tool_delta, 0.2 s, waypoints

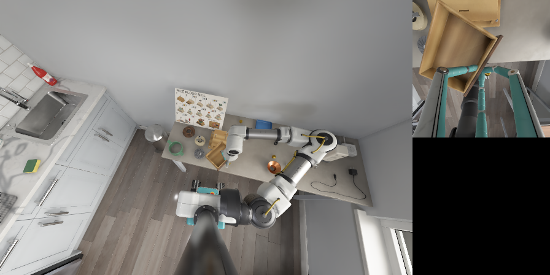R 138 912 232, 2 100 -1, 69 -2 -72, 5, tips 0 -16 199, 4 4 196, -4 4 197. Base. Camera 1080, 0 91 41, 100 0 0

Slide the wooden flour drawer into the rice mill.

R480492508500500548535t500539482i485472487m519471484 B500500500
